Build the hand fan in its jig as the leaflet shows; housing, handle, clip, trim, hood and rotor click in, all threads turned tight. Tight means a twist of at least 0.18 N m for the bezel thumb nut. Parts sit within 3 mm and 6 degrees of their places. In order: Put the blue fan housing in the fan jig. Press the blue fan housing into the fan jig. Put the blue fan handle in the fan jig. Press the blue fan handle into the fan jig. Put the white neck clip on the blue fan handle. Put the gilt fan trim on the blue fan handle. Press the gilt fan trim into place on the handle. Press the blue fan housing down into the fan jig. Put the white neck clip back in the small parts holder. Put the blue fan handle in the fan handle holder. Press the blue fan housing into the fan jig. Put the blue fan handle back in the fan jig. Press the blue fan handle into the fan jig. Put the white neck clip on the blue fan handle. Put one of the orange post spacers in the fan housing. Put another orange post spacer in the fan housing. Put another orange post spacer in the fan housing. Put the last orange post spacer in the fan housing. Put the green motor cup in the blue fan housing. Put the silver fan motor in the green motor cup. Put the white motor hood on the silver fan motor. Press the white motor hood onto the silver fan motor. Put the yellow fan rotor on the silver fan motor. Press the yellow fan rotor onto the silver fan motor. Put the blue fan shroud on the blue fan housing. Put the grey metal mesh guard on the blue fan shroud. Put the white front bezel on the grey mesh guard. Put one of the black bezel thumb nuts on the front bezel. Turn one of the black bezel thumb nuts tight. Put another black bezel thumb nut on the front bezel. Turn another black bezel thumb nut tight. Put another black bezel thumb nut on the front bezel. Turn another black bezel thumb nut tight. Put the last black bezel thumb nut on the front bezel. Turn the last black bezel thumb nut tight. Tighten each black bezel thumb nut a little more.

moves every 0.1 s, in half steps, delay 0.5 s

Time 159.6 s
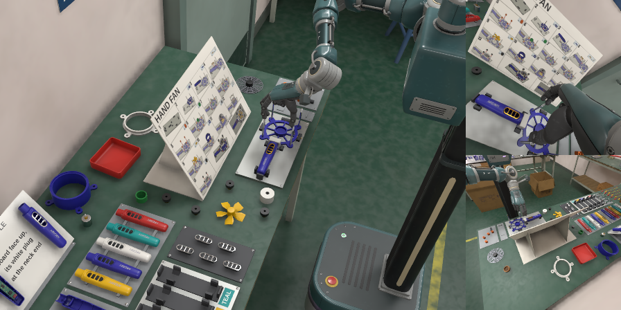C546 R550772555500600499410500544066t516504625i523586625m506584626r490540566l479539560e590703623

R501520498t500502500m500502500l500500501
R502508496
R502502496
hold
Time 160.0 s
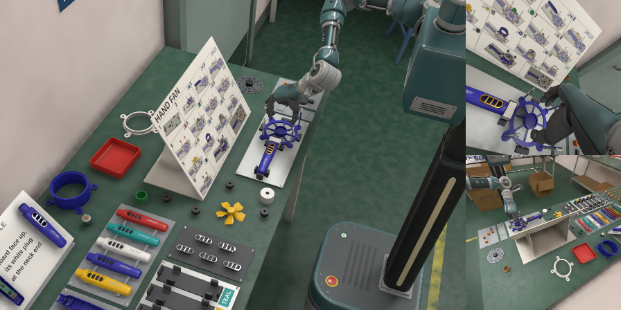C546 R554784566501600499414501551057t515509625i523582625m506580625r490540565l479539559e598709629

hold
hold
hold
hold
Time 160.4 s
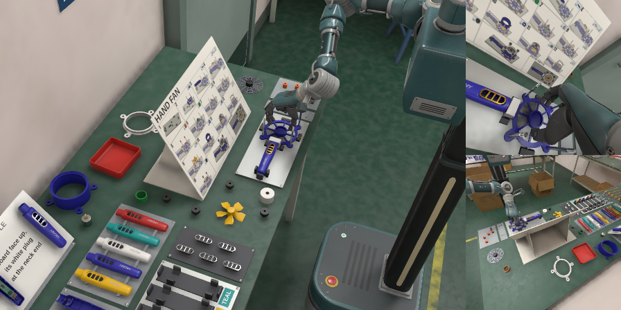C546 R554790566501600500414501551053t515512625i523580625m506580625r490540566l478539560e598713628

hold
R501510498
R501522498
R503530499e500512496
R501528498
R502522496
R502516496
hold
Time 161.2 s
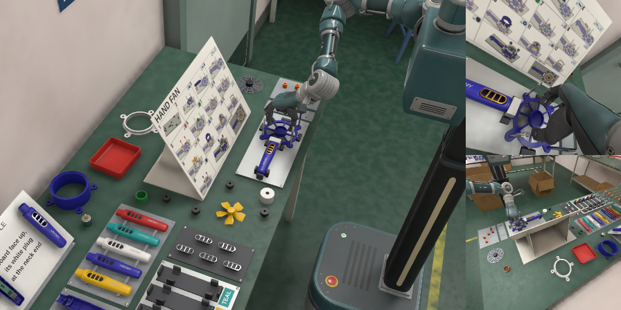C546 R554791566501600500414501551053t515513625i523580625m506581625r490540566l478539560e598713628

R501502498
hold
hold
hold
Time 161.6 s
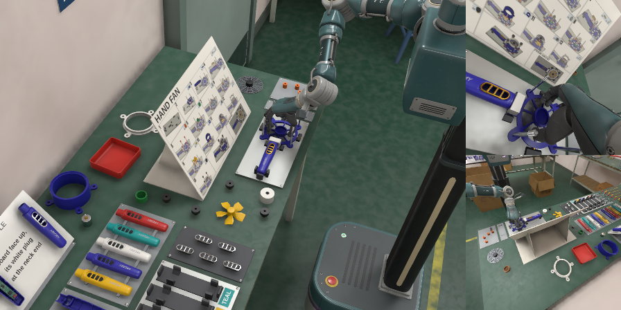C546 R555797566501600500414501551053t515513625i523580625m506581625r490540566l478539560e598716627

Rt500503500i500497500m500498500
Rt500505500i500495500m500495500
Ri500495500
Rt500505500i500495500m500495500
Rt500504500i500495500m500496500
Rt500504500i500495500m500496500
Rt500504500i500495500m500496500
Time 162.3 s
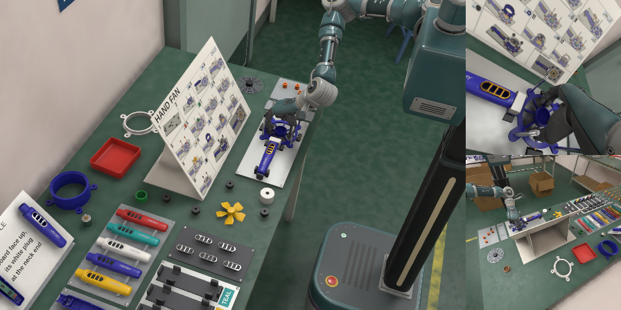C546 R555798566501600500414501551051t515514625i523579625m506580625r490540566l478539560e598717627

Rt500505500i500495500m500496500
Rt500500499i500495500m501500500
Rt500505499i500498499m500498499
Rt501514497i499494498m500494498r500500498l501500498
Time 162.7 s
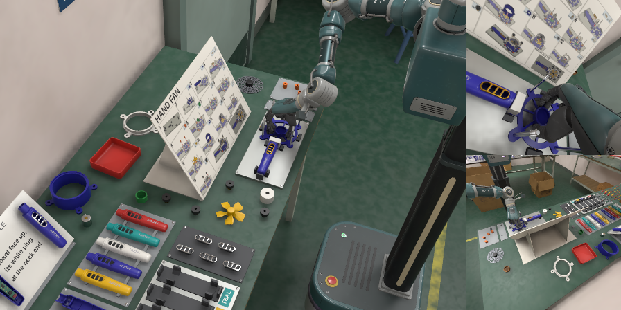C546 R555797566501600500414501551039t515519625i523572626m506574625r490540566l478539560e598717627

Rt502522495i499491497m500490497r500500497
R501498498t501517496i499493498m500492498r500500497l501500497
R501492498t500517496i499492498r500500497
R501486498t500519495i499491498m500490497r500500497l501500497
R501478498t500521495i499490498m500489497r500500497
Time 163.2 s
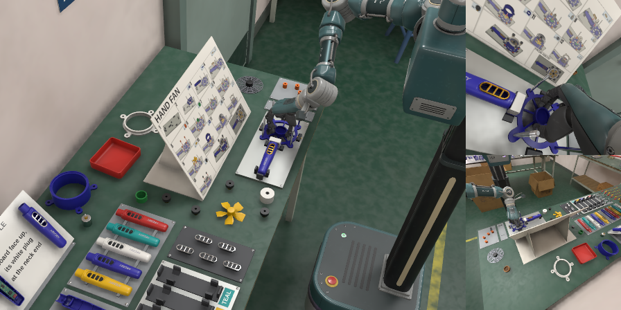C546 R554797566501600500414501551035t515521624i524568625m506573625r490540566l478539560e598717627

R501476498t500522494i498489497r500500497l500500498
R501476498m500488496r500501497l500500498
R501482498499500502500t500521494l500500498
R501490498
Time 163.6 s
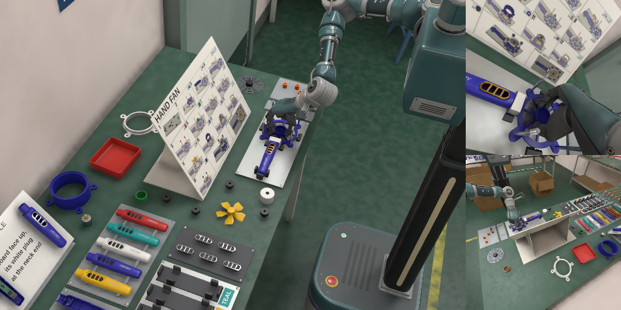C546 R555797566501600500414501551032t516523624i524568625m506573625r490540562l479539556e598716627

Rt502521494r500501498l500501499
hold
hold
Rr499501499l500501499
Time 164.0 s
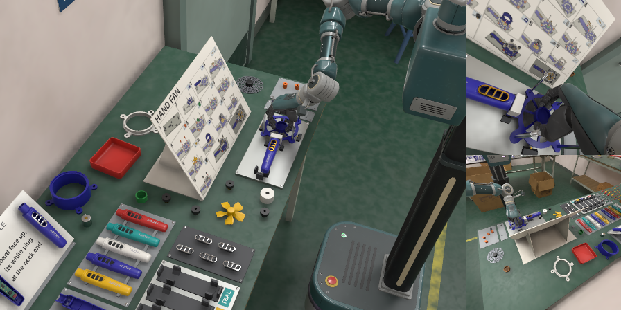C546 R555792566501600500414501551032t515524624i524567625m506573625r490540559l479539553e598714628

hold
hold
R501498498500502500500
R501498498499504502500e498496499
R503500499498506504500
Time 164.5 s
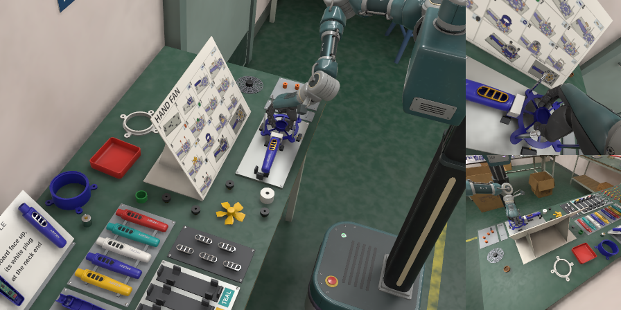C546 R554792566500600500414500551032t515524624i524567625m506573625r490542557l479540552e598714628

R503500499497506503500
R503500497497504503500
R502500496497504503500
R502504496
R501508498
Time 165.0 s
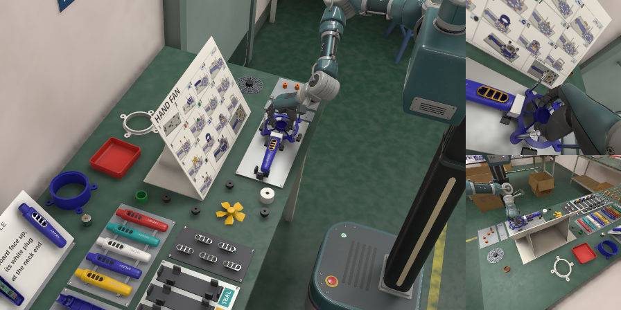C546 R554792566499600499415500552032t515524624i524567625m506573625r490542556l478541551e598714628

R501512498500502500500
R501512498
hold
hold
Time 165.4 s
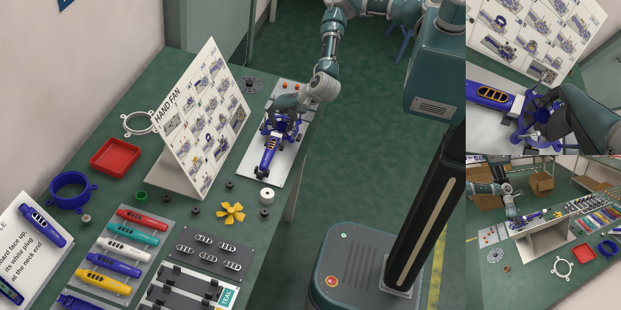C546 R555792566498600497417500555032t515524624i524567625m506573625r490542556l478541551e599715628

hold
Rt503521494r500501499l500501500
R501500498
hold
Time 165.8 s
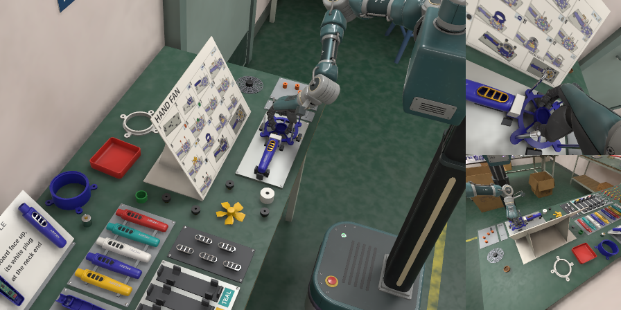C546 R555795566498600497417500556032t515524624i524567625m506573625r490542556l478541551e599717627

hold
hold
R502502496499498502500
R502504496
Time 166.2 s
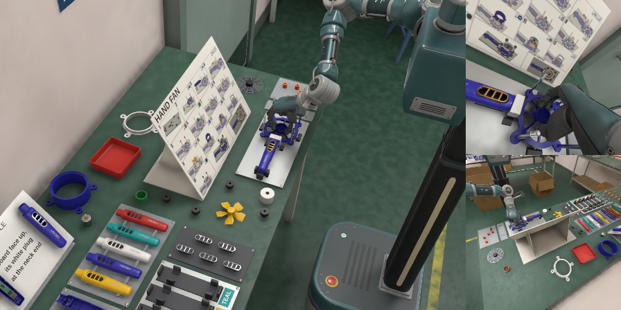C546 R555795566498600497417500556032t515524624i524567625m506573625r490543556l478542551e599717627

R503508499
R501508498
R501508498
R501506498
hold
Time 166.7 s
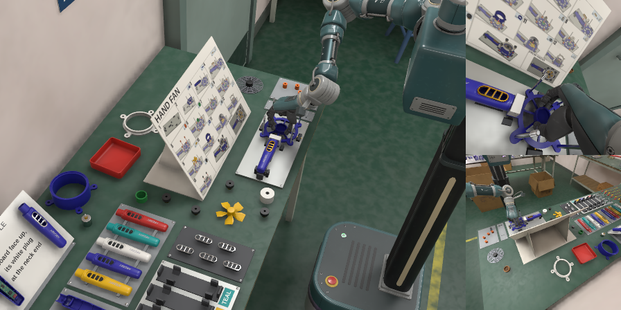C546 R555795566497600497417499556031t516524624i524567625m506573625r490543556l478542551e599717627

R501500498
hold
hold
hold
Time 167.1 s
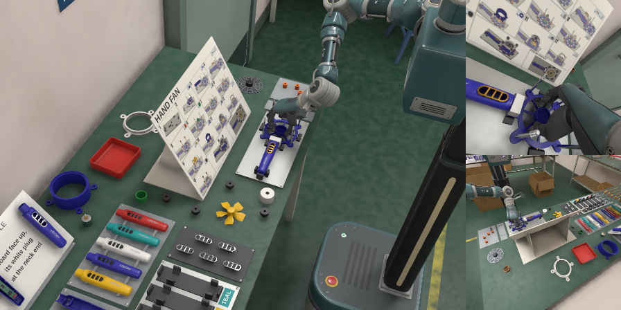C546 R555797566497600497417499555031t516524624i524567625m506573625r490543556l478542551e600718627

Rt501511498i499495499m500494499
Rt499500500i500499500m500499500
Rt500499500i500501500m500501500
Rt500499500i500502500m500502500
Rt500499500i500502500m500502500
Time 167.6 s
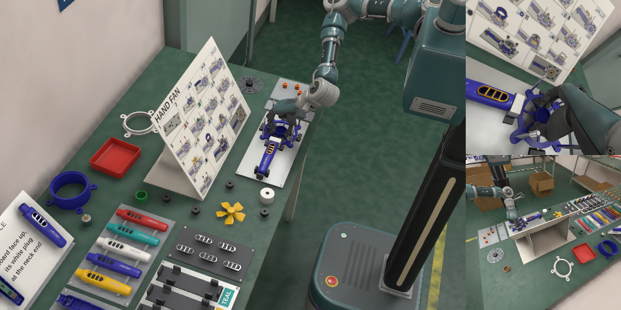C546 R555797566497600497417499555031t516524624i524567625m506573625r490543556l478542551e600718627

R501500498t500498500i500502500m500503500
Rt500497500i500503500m500504500
Rt500497500i500505500m500502500r500499502l500499501
Rm500499500r500498504l501498503
Ri500503500r500497505l501498506
R501494498503498499500r500499506l500499504
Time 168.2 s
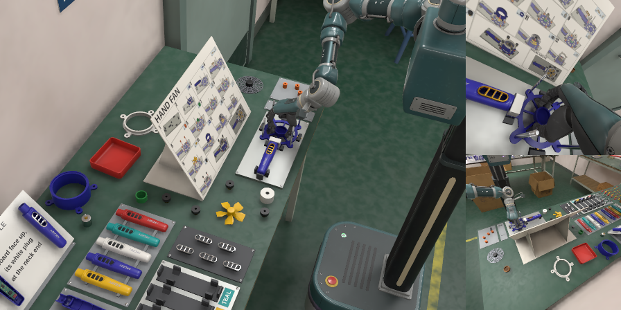C546 R555797566497600496417499555036t515521624i524570625m506575625r490543556l478542551e600718627

R501482498504498495500l500500502e488482497
R500476496504500495500r500500504l500500502
R500478496504500495500r500500502
R502486496r500500502
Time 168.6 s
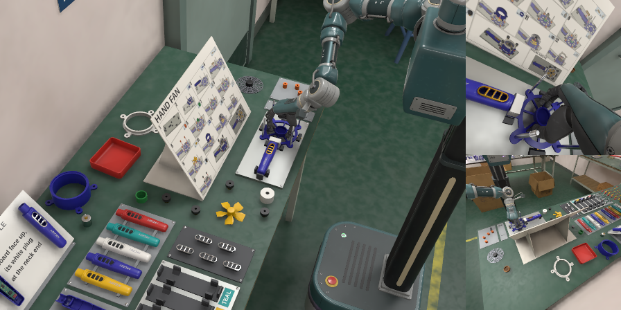C546 R555797566497600496417499555043t515518624i524575625m506578625r490542558l478541552e600718627

Rl501500501
Rl501500501
R501500498
hold
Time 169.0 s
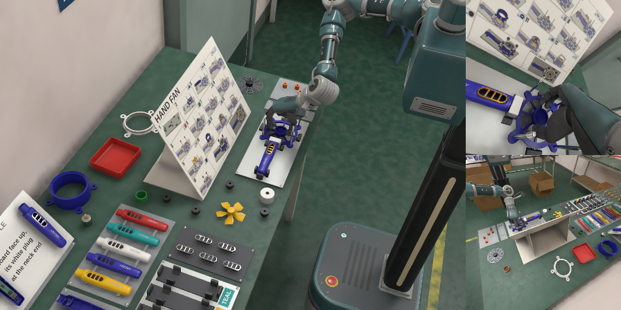C546 R555795566499600498416500555043t515518624i524576625m506576625r490541564l478540557e598716627

Rl500499501
hold
Rt500506500i500494500m500495500
Rt500511500i500488500m500489500
Rt500512500i500488500m500488500
Rt500503499i500498499m500498499
Rt500511497i499495498m500495498r500500498l501501498
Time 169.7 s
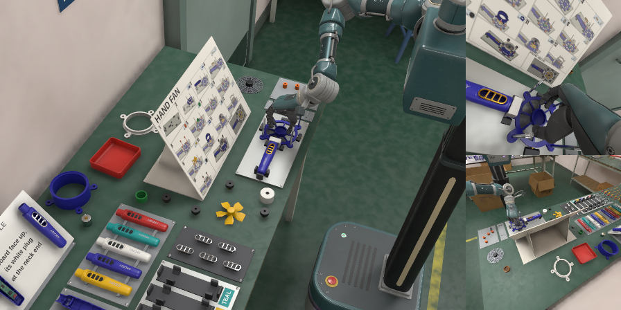C546 R555793566500600499416501555043t515518624i524576625m506576625r490540566l478539559e598715627

Rt500502500i500498500m500498500r500500501l501500500
Rt500505499i499496500m500496500r500500499l501500500
Rt501510497i499494499m500495499r500500497l500500498
Rt500499500i500501500m500500501r500500501l500500501
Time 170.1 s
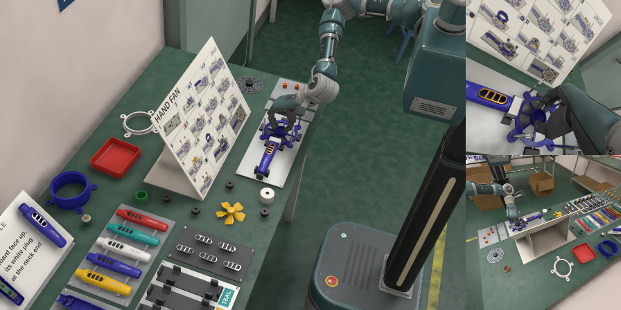C546 R555793566500600499416501555022t515528624i524564626m506565625r490540566l478539560e598715627

Rt500505499i500498499m500498499r500500499l500500499
R502500501501500498500t499493503i501503501m500502501r500500502l500500502
R504504506498500495500
R503508508496500494500
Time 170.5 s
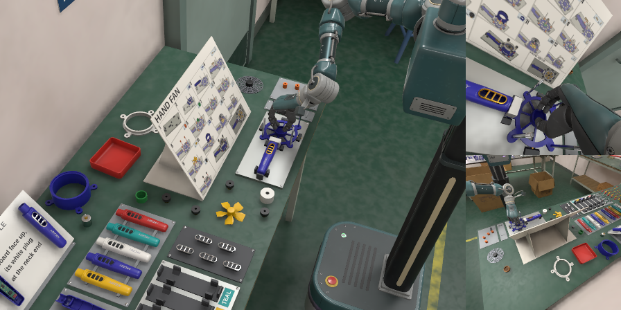C546 R555793566500600499416501555014t515533623i523562625m506563624r490540565l479539559e598715627

R504514506
R502518501t500499500i500501500
R503522499
R503528499i500502501
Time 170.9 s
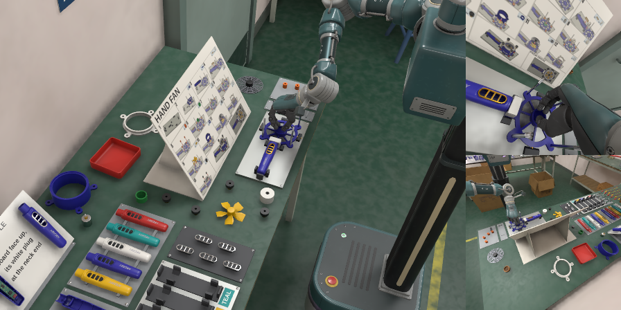C546 R555793566501600499416501555012t515535623i523561625m506562624r490540565l479539559e598715627

R504534500
R504534500t501500500m500502501
Ri501504501
Ri501504502m501503502
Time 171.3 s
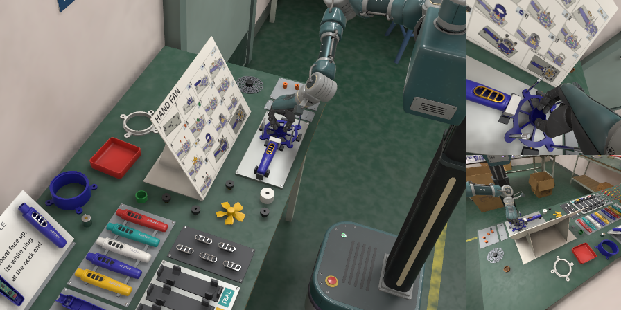C546 R555795568503600498416504555016t515531624i523561625m506562625r490540566l478539560e599715628

Rt502502500m501502501
Rt502510498i500499500m500498500r500500499l501500498
Rt503518495i500496499m500494498r500500497l501500497
Rt503519494i500495498
R507528499t503517495i500495499r500500497l501500497
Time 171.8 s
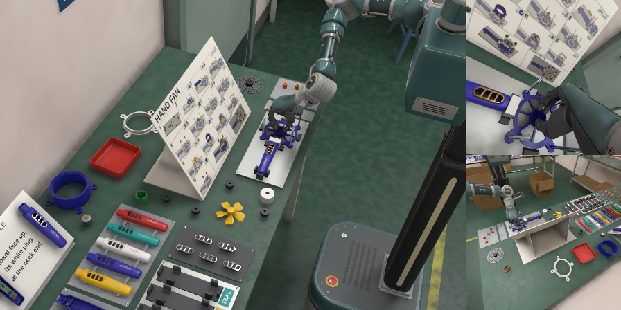C546 R555795568502600497416503555016t514530624i523560624m506561624r490540566l478539560e599716628

R513514495t499490504i501506503m500507503r500500502l500500502
R516504494t499486505i501509505m500510504r500500502l500500502e498496499
R513500495500500496500i501510504m500510504
R508502497i501508503m500508503r500500502l500500501
Ri501507502l500500501
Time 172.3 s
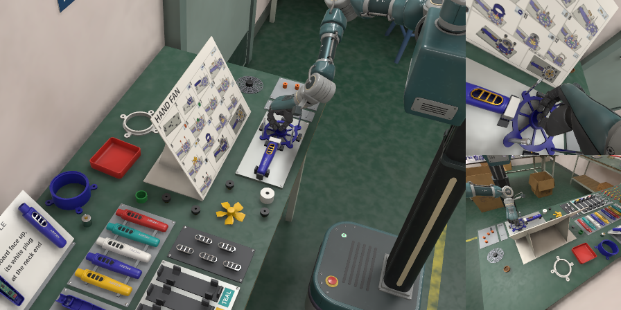C546 R553796568501600498416502555000t516544620i523555622m506555622r490540563l479539557e599716628

Rm500504501r500500501
hold
R501500498500500500500i501505501
hold
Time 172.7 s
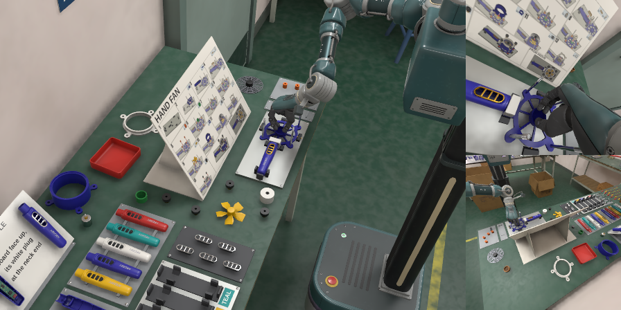C546 R555795567503600497416504555016t515532625i523562625m506563625r490540565l479539558e599715628

Ri501504500m500501500
Rm500498500
Ri500499499m500497499
Rt500499499m500498499
R503496499t500493499i499503499m500505499
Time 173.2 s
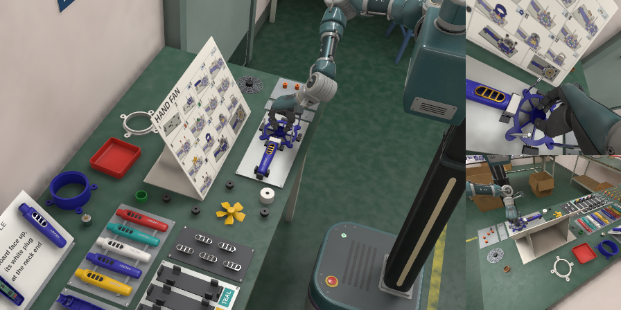C546 R555795567503600497416504555019t515531625i524564626m506566626r490540566l479539559e599715628

R503490499501500498500t500488500i500510500m500511500
R500490500t500487500i500511499m500512500
Ri500507500
hold
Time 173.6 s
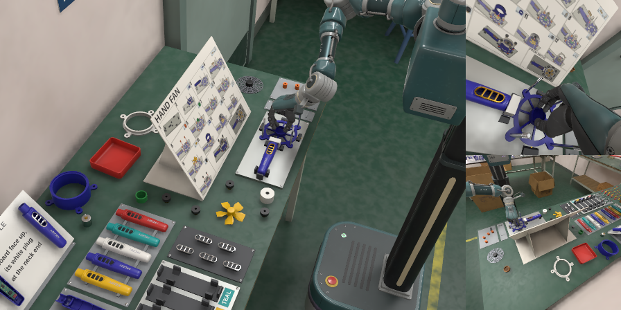C546 R555795567503600497416504555021t515531625i524567626m506565626r490540566l479539559e599715628

hold
hold
hold
R500504494501496503500
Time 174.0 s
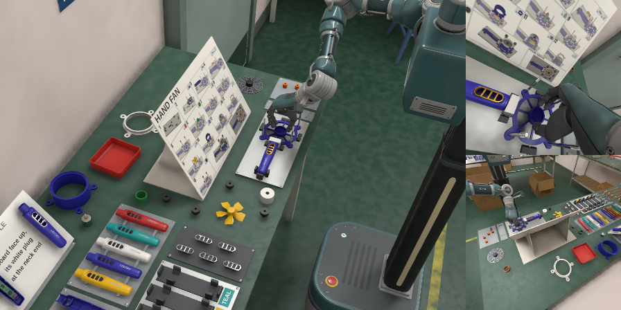C546 R555793568504600497416505555039t515520624i524574625m506574625r490540566l479539559e599714628

R499510491505492504500
R498516490504492506500
R498518490502494505500
R500518496
R501514498
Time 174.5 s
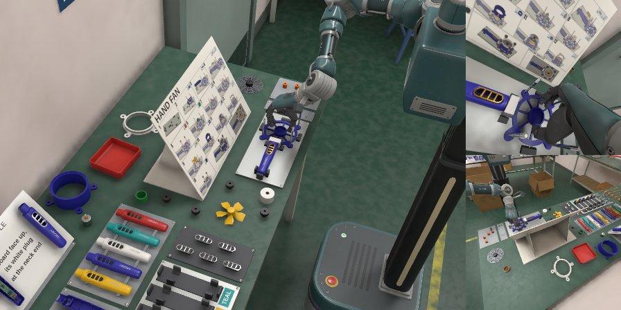C546 R555793568504600497416505555046t515516624i524577625m506577625r490540566l479539559e599714628

R501508498
hold
hold
Rt500506500i500495500m500496500
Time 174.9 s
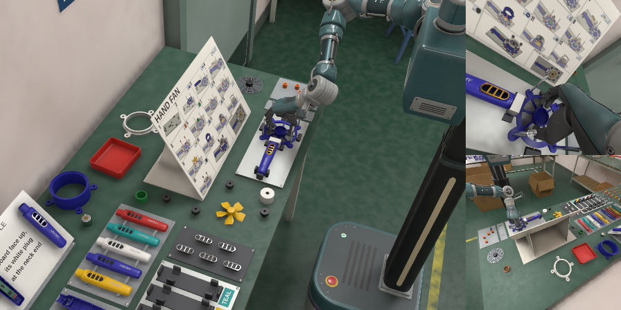C546 R554797566501600499413501550046t515516624i524577625m506577625r490540566l479539559e599716627

hold
Ri500495500m500496500
Rt500499500i500495500m500496500
Ri500495500m500496500
Ri500495500m500495500
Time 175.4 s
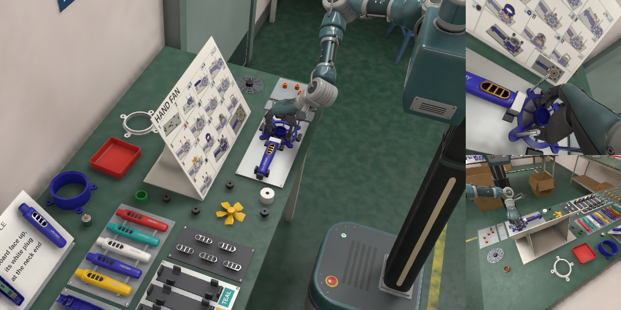C546 R554798566501600500414501550046t515516624i524577625m506577625r490540566l479539559e599717627

Ri500494500m500495500
Ri500497500m500495500
Rt500503500m500499500
R503502497t500508499i499497499m500498499r500500498l500500499
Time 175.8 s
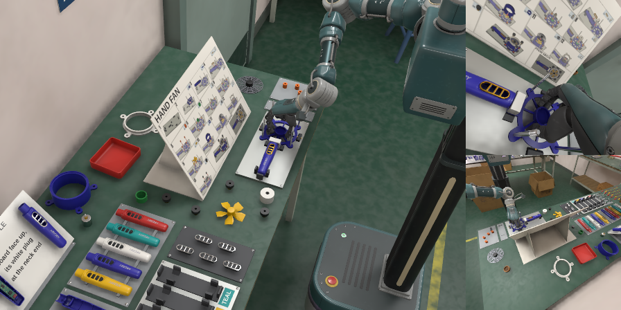C546 R554798566501600500414501550037t515520624i524570625m506573625r490540566l479539559e599717627

Rt500510499i499496499m500497499r500500497l501500497
Rr500500497
R502498496t500509499i499494499m500494499r500500497l501501497
R501494498m501494498r500500497
R501492498i499494498r500500497l500500498
Rt500508499r500500497l500500498
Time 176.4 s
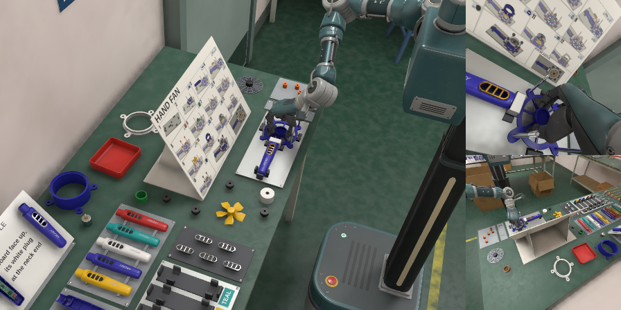C546 R554798566500600500414501550035t515519624i524567626m506571625r490540565l478539559e599717627

Rl500500498
Rm500495499r500501497l500501498
Rl500501498
hold
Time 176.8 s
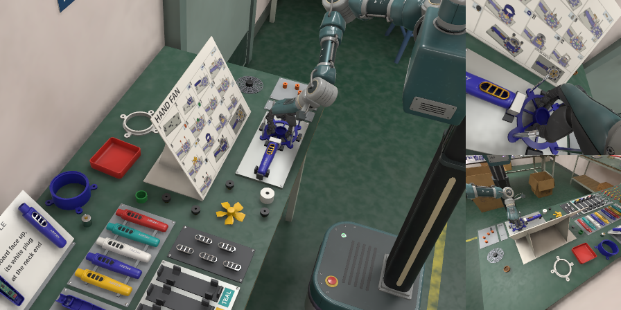C546 R554797567500600500414501550034t516520624i524566626m506571625r490540561l479540555e599717627

Rr499501499l500501499
hold
hold
R502494496t500513497i499492498m500492497r500502499
